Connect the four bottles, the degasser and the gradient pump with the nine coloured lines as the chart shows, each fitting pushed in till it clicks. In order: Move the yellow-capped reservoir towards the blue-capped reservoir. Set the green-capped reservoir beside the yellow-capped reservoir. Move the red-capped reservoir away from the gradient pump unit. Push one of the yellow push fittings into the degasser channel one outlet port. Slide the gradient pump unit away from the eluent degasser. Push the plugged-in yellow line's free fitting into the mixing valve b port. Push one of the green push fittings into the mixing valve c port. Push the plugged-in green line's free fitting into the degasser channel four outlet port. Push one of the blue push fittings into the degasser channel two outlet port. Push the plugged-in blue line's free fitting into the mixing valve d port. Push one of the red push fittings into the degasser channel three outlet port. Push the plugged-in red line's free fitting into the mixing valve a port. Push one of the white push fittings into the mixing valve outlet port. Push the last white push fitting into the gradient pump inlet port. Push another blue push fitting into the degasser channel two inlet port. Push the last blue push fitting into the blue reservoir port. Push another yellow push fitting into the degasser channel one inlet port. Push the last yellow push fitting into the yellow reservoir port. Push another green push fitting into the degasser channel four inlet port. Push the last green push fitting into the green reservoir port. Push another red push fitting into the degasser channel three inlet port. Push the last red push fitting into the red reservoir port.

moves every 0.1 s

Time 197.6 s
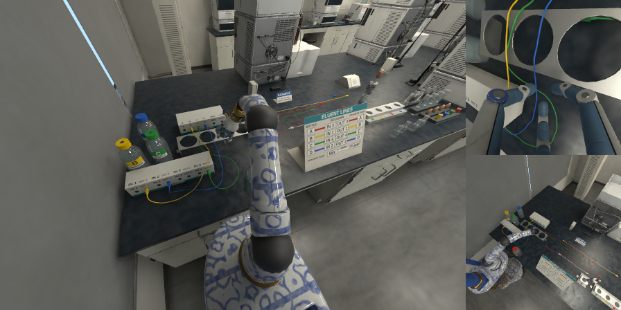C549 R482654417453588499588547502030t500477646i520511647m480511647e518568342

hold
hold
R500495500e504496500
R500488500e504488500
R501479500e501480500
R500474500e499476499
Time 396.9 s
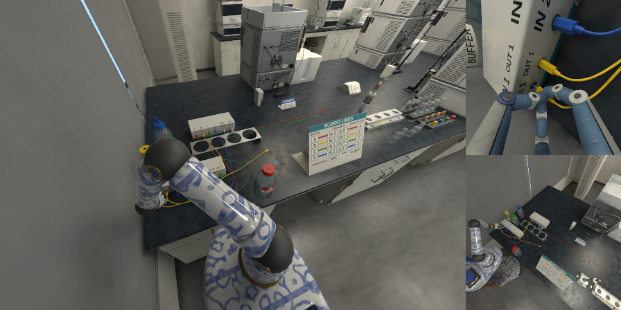C549 R400687340470581551511556418000t500498637i510502643m490502643e462566306

R499499504
hold
hold
R500500501
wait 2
R499500504
R498500507
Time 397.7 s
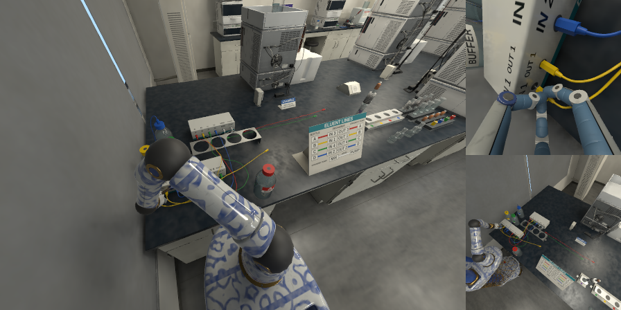C549 R400687341470581550511556418000t500498637i510502643m490502643e462567306

R497500508
R497499508
R497500509
R498500509
hold
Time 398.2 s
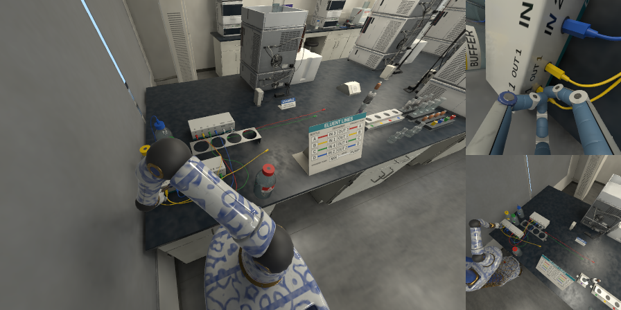C549 R399687344470581550511555417000t500499637i510503643m490503643e462567307

hold
R499500503t500509494
R500500500500500500500t500504499i476490483m523489483
Rt500493506i491498496m509498496
R501498500t500482509i506507502m495506502
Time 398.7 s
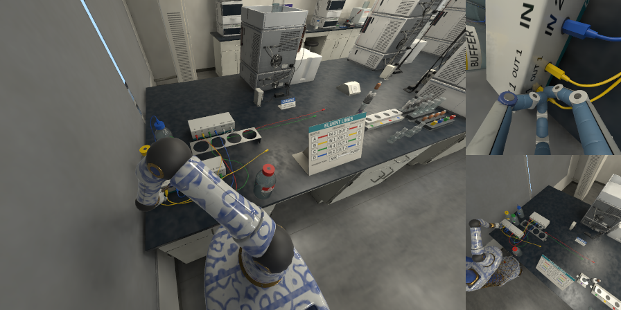C549 R399687343470581550511555417000t500497639i510503644m490503644e462567307

R504491498t500477509i510510503m490509503
R509480497i511510503m488510503
R518467499500502500500t500485504i508506502m491506502
R527460501500505499500t500489503i503501501m497502501
R536458506500512498500m501499500
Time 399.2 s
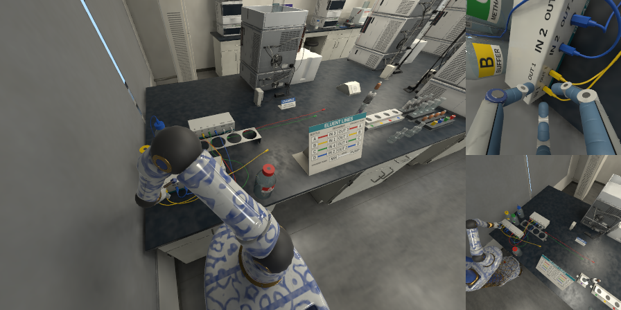C549 R408672343472581551507555417034t500473647i521512647m479512647e470556303

R543460512500518497500t500501500
R548467518500521496500t500504499
R551473522500522495500t500505499
R554479526500522495500
R555484528499521496500
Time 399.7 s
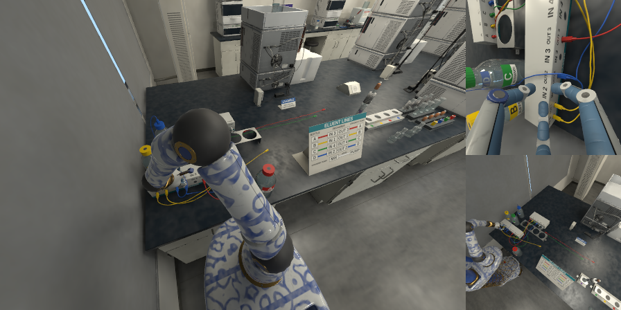C549 R435658354497582557480556419030t500477647i520511647m480511647e485544299

R556489530499520496500
R556493532499519496500
R556496534500518496500
R556499534500517497500
R556502534499516497500
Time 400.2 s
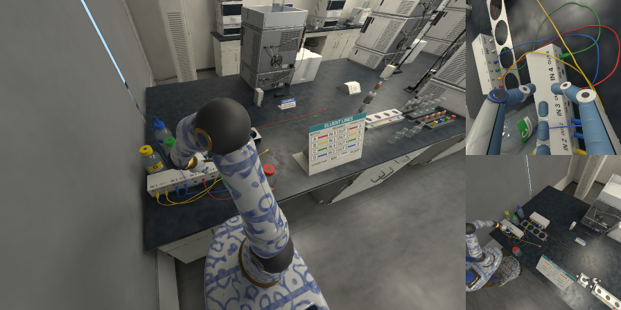C549 R464655371520582553458556429030t500477647i520511647m480511647e493542303

R555504535499516497500
R555506536499516497500
R553508536499515498500
R553510537499514498500
R553512537499514498500
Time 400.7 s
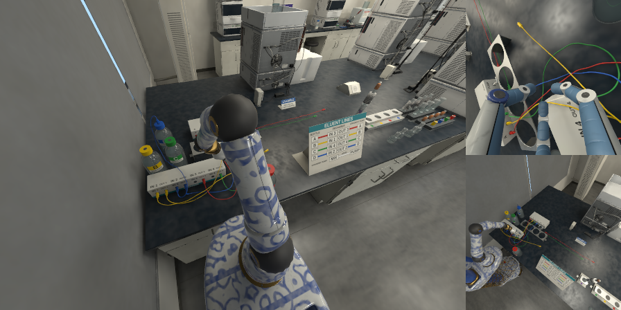C549 R493659390536583543442556441030t500477647i520511647m480511647e498546315

R552514537499514498500
R551515537499514498500
R551517538500513499500
R551520538500511499500
R549522537500509499500
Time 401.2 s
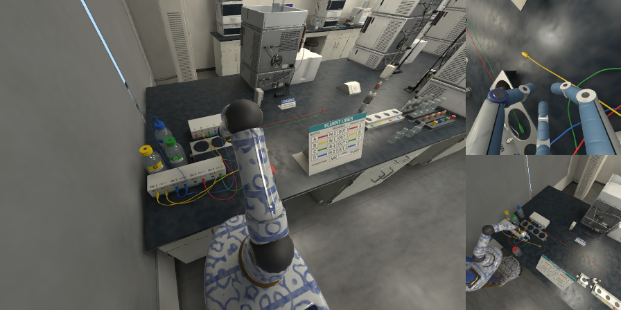C549 R521669410548582531431557455030t500477647i520511647m480511647e504558332

R548524536500507499500
R543524532500504499500
R536523527501502500500
R527521521
R519519515
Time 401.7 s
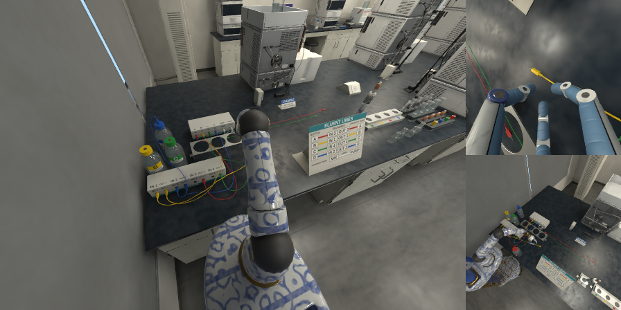C549 R540681424550582527429557459030t500477647i520511647m480511647e513574345

R511515509
R506510505
hold
R500501501
hold
hold
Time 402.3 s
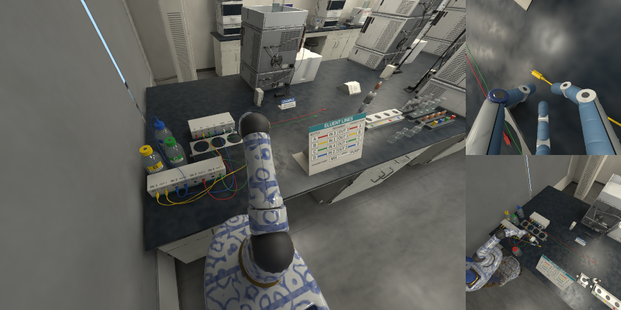C549 R543685426550582528429557459030t500477647i520511647m480511647e515578348

hold
R508500504500499500500
R517502509
R525506512500496500500
R527510514500492500500
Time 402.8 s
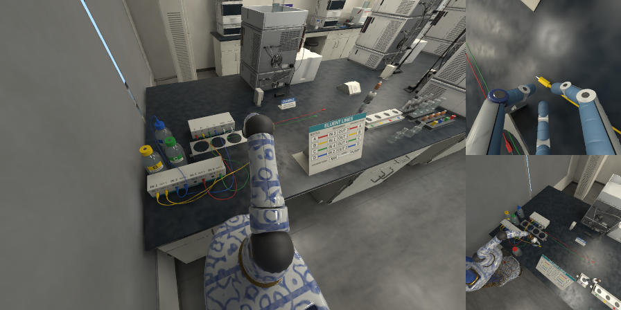C549 R550687430549582530431557456030t500477647i520511647m480511647e519581349

R520514511500491500500
R510517506501493500500
R503516502501496500500
R501512501
R501508501
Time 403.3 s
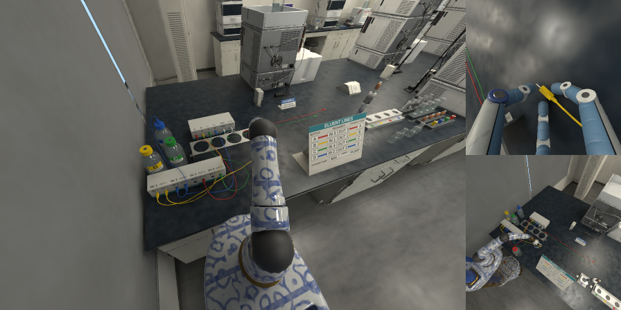C549 R554694432546582534435557450029t500477647i520511647m481511646e522586351

R500505500
R500503500i500501500
R500503500m499502501
Rt500503500i497501501m502501501
Rt500504499i496500499m504500499
Rt500512495i486494494m514494494
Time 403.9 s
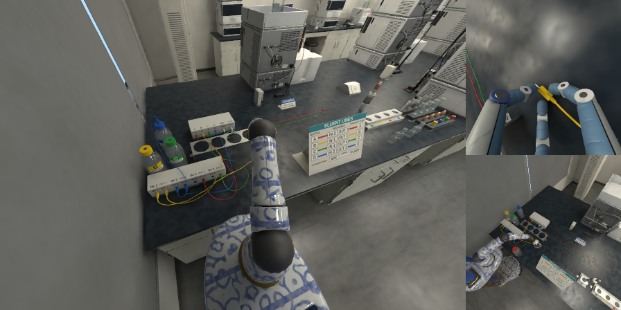C549 R554695433546582535435557451022t500480646i517508646m483508645e522587352

Rt500519490i477489486m523489486
Rt500517491i479489487
R500500500t500508497i486494493m513494493
Rt500512493i476490483m523489483
Rt500515491i472487478m528487478
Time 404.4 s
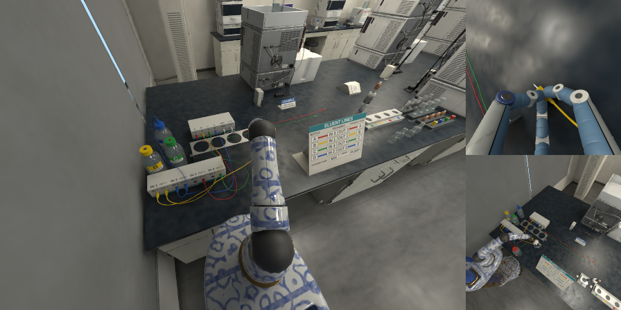C549 R554695433546582535435557451002t500494640i510503643m490503642e522588352

R500501500t500516490i471487476m529486476
Ri471487475
R500502500t500515490m529486475
Rt500514490
R501503500
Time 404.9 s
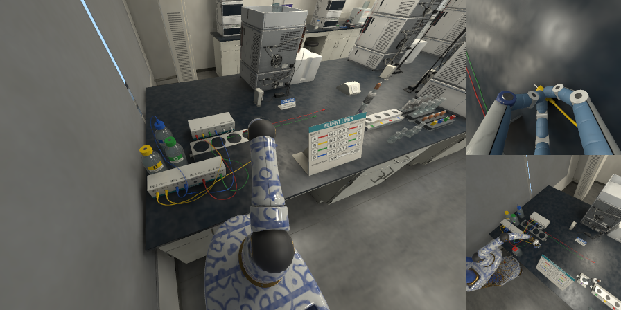C549 R554695433546582535435558451001t500496639i510503643m490503643e522588352

hold
hold
R500503500
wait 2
R498496499
R496488497
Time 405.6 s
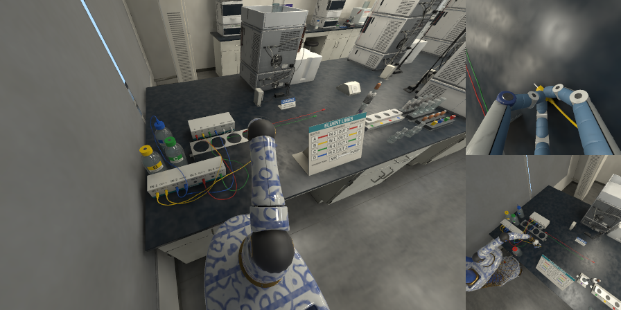C549 R554694432546582535435557451001t500496639i510503643m490503643e522587352

R492475496
R488466493
R484460492
R482456491
R479452490501501501500
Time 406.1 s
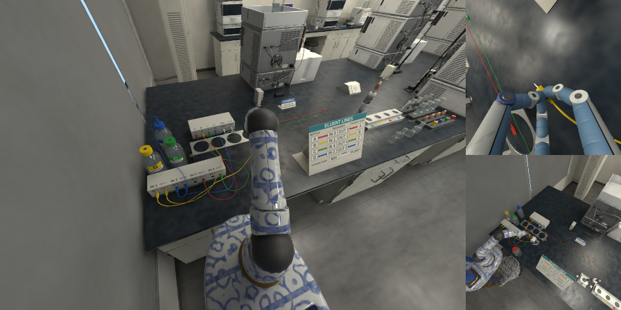C549 R546675428546582535435558451001t500496639i510503643m490503643e519573345

R475449487502501503500
R470443483504502505500
R464438480505504508500
R459433477507505510500
R455430475507505512500
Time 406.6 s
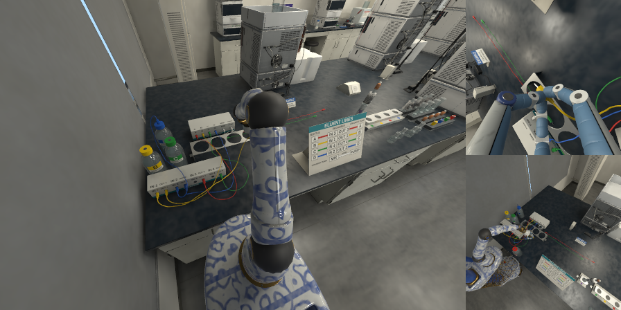C549 R528643419537583542425553461001t500496639i510503643m490503643e517551326

R452428473507506514500
R450429472507506515500
R448432472507506516500
R447434472506506517500
R445436471506506517500
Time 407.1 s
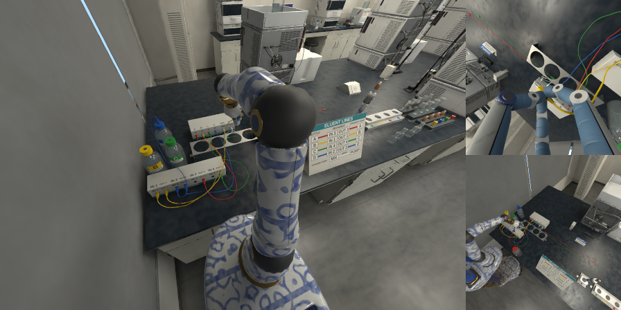C549 R500607404518584550409534476000t500496639i510502643m490503643e517535301

R443437470506506518500
R439438467506506521500
R435438466506505524500
R433441466505504527500
R433445467503504528500
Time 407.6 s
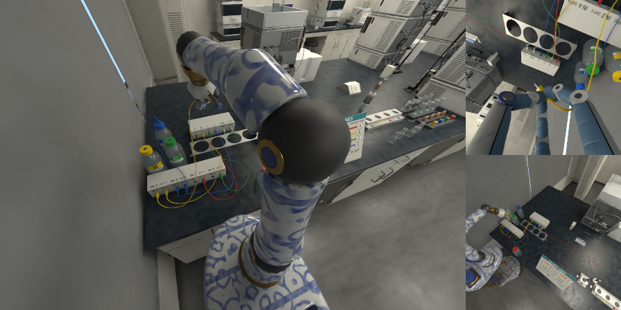C549 R467576387489580559401496487000t500496639i510502643m490503643e517531283

R435453469500503529500
R437461473497501529500
R439469477494499529500
R440475481492497529500
R440479484488496529500
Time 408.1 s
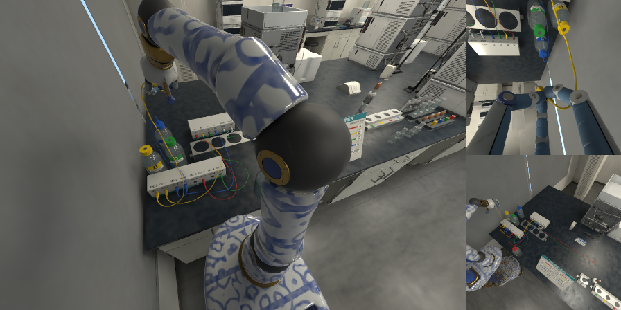C549 R437559375456571554413452491000t500496639i510502643m490503643e516531280

R440481486485494529500
R443483489483493526500
R447485492482493523500
R455489497483493518500
R463494501485493513500
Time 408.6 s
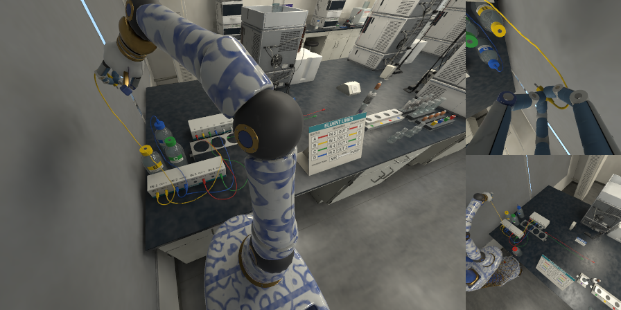C549 R406550369423558526441420505000t500497639i510502643m490503643e510534294

R470503508488493508500
R474512514491494504500
R476523521494495501500
R478532524495496500500
R481538523496498499500
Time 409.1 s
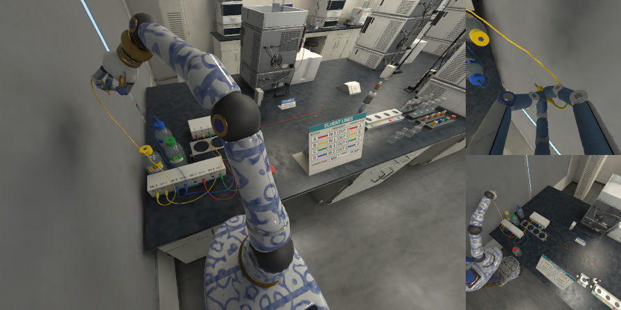C549 R392561378420558510443419512000t500497639i510502643m490503643e499545313

R486542520497499499500
R492546513499499499500
R496550509500500499500
R498556506500500498500
R498561505
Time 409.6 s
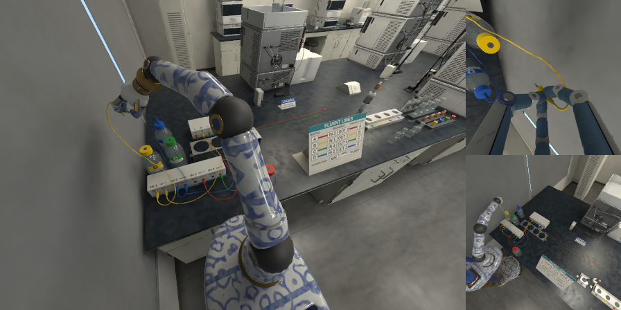C549 R389589383421561508440421512000t500497639i510502643m490503643e497551321

R498562504
R499558503500500499500
R500552502
R499547501
R500541501
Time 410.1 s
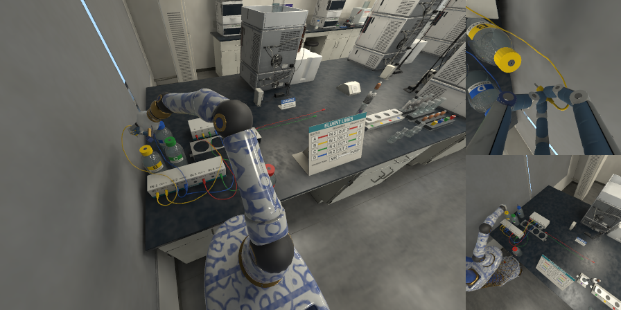C549 R388617385422562508439422512000t500497638i510502643m490503643e498557328

R500536501
R500529501
R500522500
R501512500
hold
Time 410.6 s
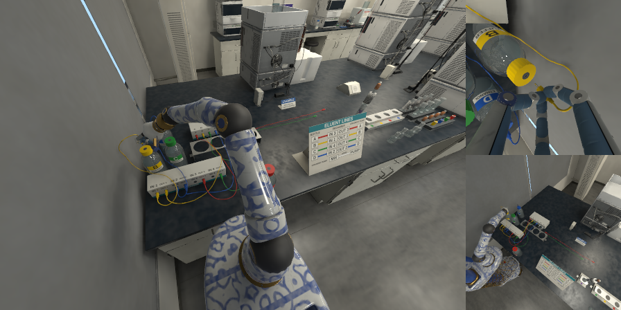C549 R388629385422562508439422512000t500497638i510502643m490503643e498562333

hold
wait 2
R500505499501500499500
R501510498503500497500
R501512497503500497500
R501510498503501497500
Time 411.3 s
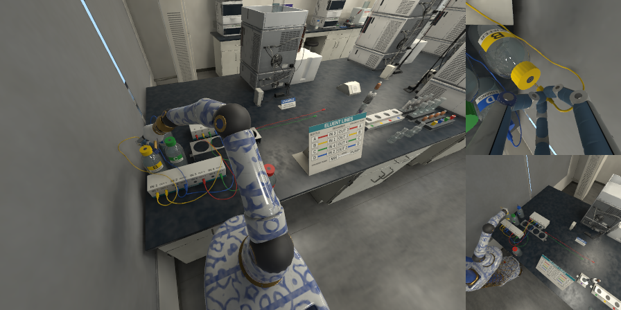C549 R389632384424564510437423510000t500497638i510502643m490503643e497562333

R500508499
R498506501
R498504502
R499503502
R500503500
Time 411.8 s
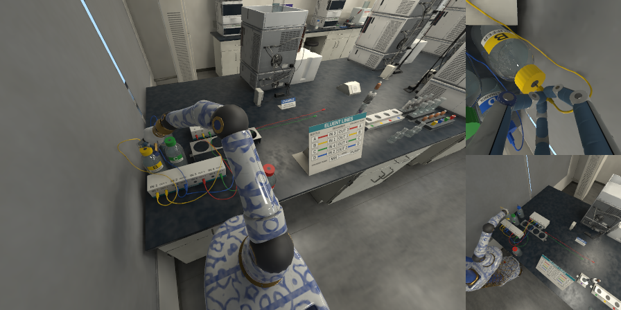C549 R388636385425565511436424509000t500497638i510502643m490503643e496563333

R500503500
R500503500
hold
hold
hold
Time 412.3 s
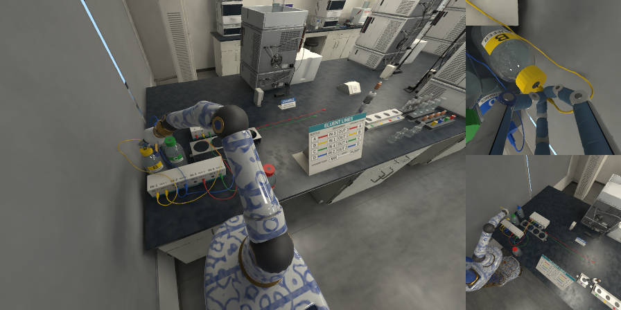C549 R388637385425565512436424509000t500497638i510503643m490503643e496563333

R500504500
R500507500
R500508500
R500508500
R500509500
